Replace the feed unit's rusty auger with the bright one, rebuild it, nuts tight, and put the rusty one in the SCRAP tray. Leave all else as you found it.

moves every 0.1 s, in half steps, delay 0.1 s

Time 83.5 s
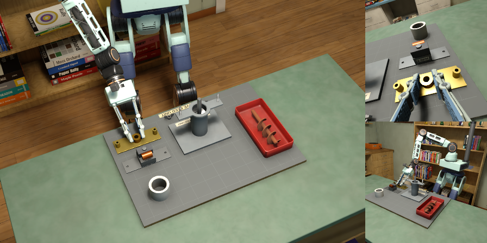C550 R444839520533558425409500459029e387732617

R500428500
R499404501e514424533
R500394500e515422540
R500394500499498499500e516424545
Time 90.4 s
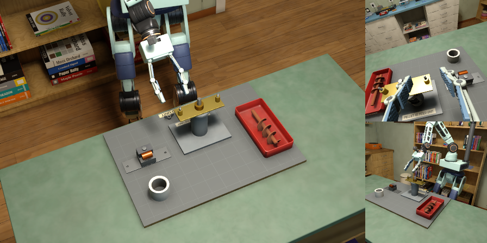C550 R471797523533557425409500459080e413694625

R418538453
R432556451
R447572456
R461586460
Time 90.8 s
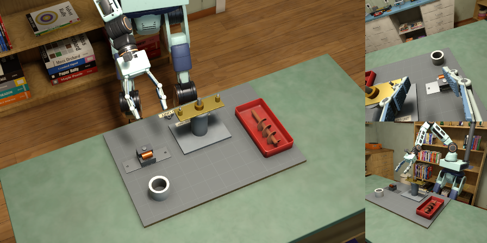C550 R455809512534557425409500459080e400709620

R472588466
R482570473
R488550481
R495524491
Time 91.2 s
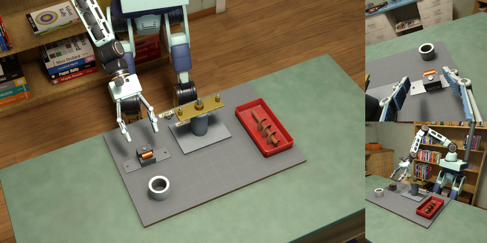C550 R451824506534557425409500459080e394725614

hold
hold
hold
hold
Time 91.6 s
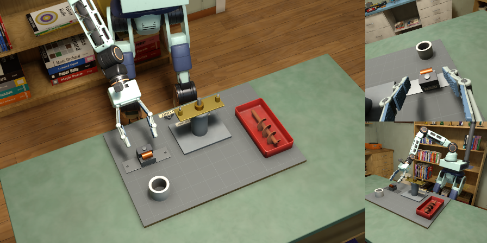C550 R451825506534557425409500459080e394725613

R505520490501500501500
R508540479
R511550474
R508546476
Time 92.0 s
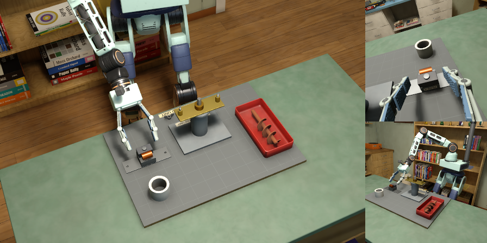C550 R452830503533558425409500459080e396731609

R510540481e516534475
R507532483
R505516490
hold
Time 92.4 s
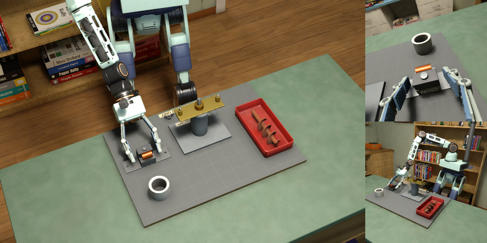C550 R454838498533558425409500459080e398737605

hold
R500500500500500500460
R500500500500500500460
R500500500500500500460
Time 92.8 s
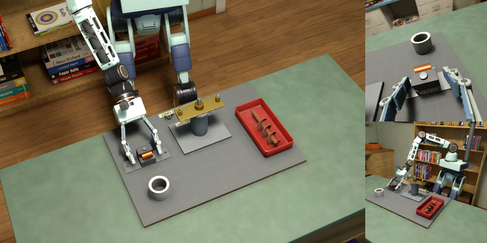C550 R454839498533558425409500459071e398737605

R500500500500500500460
R500500500500500500460
R500500500500500500490
R500500500500500500490
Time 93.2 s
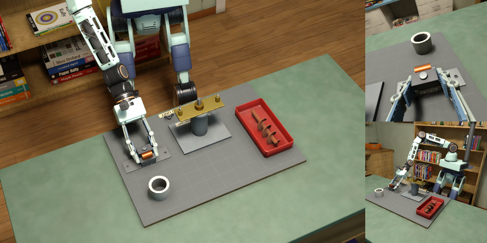C550 R454838498533558425409500459051e398737605

R500500500500500500490
hold
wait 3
R500466500
R500432500
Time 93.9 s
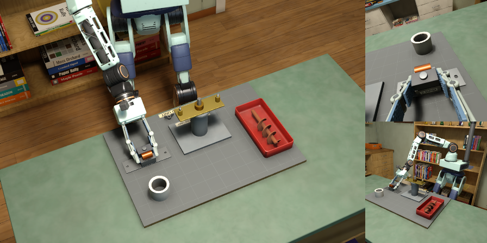C550 R454835498533558426409500459051e398736606

R500400497
R500392500
R500388497
R501390499
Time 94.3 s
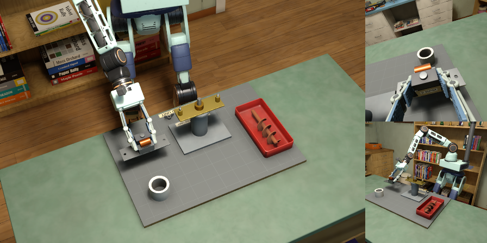C550 R454815498533558426409500459051e401719611

R503392500
R507394505
R527410518
R553432533
